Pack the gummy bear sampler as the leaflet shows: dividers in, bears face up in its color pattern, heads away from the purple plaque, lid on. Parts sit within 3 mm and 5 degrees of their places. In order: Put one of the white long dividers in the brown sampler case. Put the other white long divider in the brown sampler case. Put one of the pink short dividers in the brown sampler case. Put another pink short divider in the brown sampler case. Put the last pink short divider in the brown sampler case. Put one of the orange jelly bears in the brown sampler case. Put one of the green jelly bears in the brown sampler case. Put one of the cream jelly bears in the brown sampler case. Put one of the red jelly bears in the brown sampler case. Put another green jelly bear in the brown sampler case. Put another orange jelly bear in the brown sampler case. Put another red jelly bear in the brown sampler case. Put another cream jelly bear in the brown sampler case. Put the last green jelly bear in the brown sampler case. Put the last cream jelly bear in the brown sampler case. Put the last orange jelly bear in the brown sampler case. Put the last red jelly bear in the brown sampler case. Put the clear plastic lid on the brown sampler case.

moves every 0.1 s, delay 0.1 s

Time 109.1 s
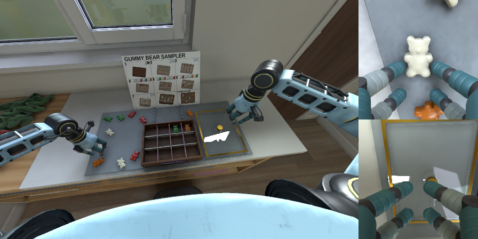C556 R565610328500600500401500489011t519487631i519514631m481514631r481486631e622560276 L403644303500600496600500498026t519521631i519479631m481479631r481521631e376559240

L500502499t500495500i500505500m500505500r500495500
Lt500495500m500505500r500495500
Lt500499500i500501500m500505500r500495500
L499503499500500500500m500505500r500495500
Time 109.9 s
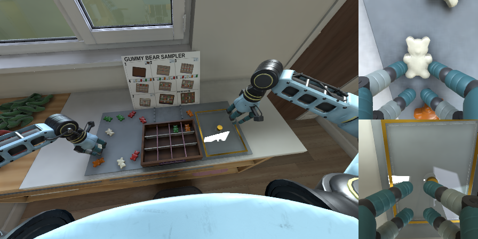C556 R565611328500600500401500489011t519487631i519514631m481514631r481486631e621561276 L402644304500600497600500498022t518518631i519480631m481490631r481510631e375559240

Lm500505500r500495500
Lt500497499i500505498m500503498r500497498
hold
Lt500496499i500506499m500503498r500497498
hold
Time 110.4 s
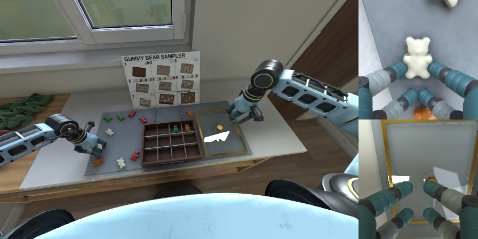C556 R565611328500600500401500489011t519487631i519514631m481514631r481486631e622561276 L402644303500600497600500498021t518518631i519481631m481493630r481507630e375559240

L499500499
L500492499
L501481500
L505466501499500500500
L512456503497499501500
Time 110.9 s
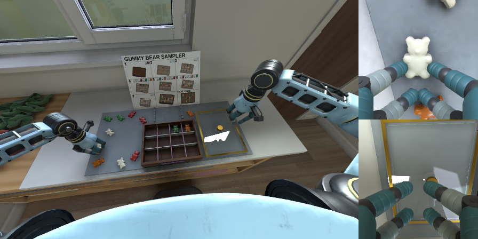C556 R565610328500600500401500489011t519487631i519514631m481514631r481486631e622560276 L403641303500600497600500498020t518517631i519481631m481493631r481507631e376558239

L524454507494498501500e502494519
L539457513491496501500e506496537
L554468518488495501500e513500556
L567479523485494501500e523505572
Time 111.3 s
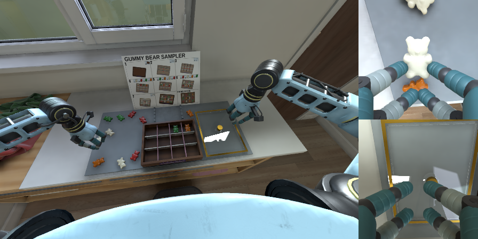C556 R565610328500600500401500489011t519487631i519514631m481514631r481486631e622560276 L409629306500600492600500500020t518517631i519481632m481493631r481507631e376557243

L576489525483494501500e535508582
L581495526483493500500e545509582
L583498526483493500500
L583499526483493499500
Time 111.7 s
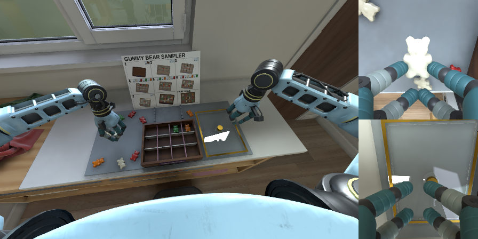C556 R565610328500600500401500489011t519487631i519514631m481514631r481486631e622560276 L434624314500596473600502508020t518517631i519481631m481493631r481507631e384558266

L579501525483494499500
L573503522485494499500
L558507517489495499500
L541510512493496499500
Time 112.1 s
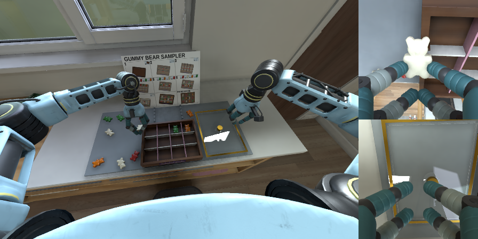C556 R565610328500600500401500489011t519487631i519514631m481514631r481486631e622560276 L455624321502590457599504513020t518517631i519481631m481493631r481507631e404562287

L523509506496498499500
hold
hold
hold
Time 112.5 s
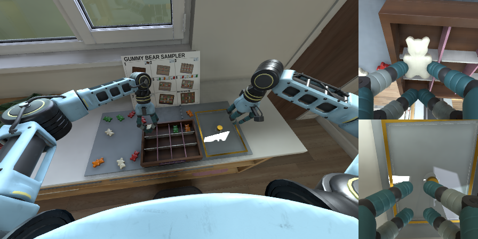C556 R565610328500600500401500489011t519487631i519514631m481514631r481486631e622560275 L466627324504587451599504516020t518517631i519481631m481493631r481507631e415565293

hold
hold
L500506500
L500512500500500501500
L500517500
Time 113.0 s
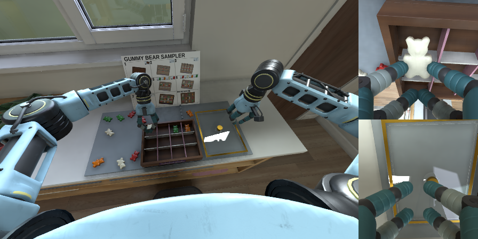C556 R565611328500600500401500489011t519487631i519514631m481514631r481486631e622560276 L466628324504587451599504516020t518517631i519481631m481493631r481507631e415565293

L500519500
L500518500
L500516499t500498499i500504498m500502499r500498499
L499512499t500499500i500501500m500501500r500499500
